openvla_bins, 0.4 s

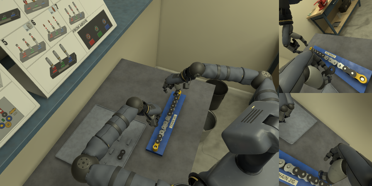R 168 -2 1217, -1 67 74, -91 -32 28, 19, tips 15 24 124, 15 70 125, 6 44 74, -10 40 66, -21 39 59. L 71 142 1107, -1 66 75, -80 45 -40, 8, tips 16 -31 124, 15 -62 125, 7 -45 62, -10 -43 56, -22 -41 51. Base. Camera 1056, 1 -68 -74

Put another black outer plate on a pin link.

128 128 128 128 128 128 48 128 128 128 128 128 128 128 128 128 128 128 128 128 128 128 150 135 146 128 203 207 0 128 128 128 128 128 128 128 128 128 128 128 128 128 128 128 128 128 128
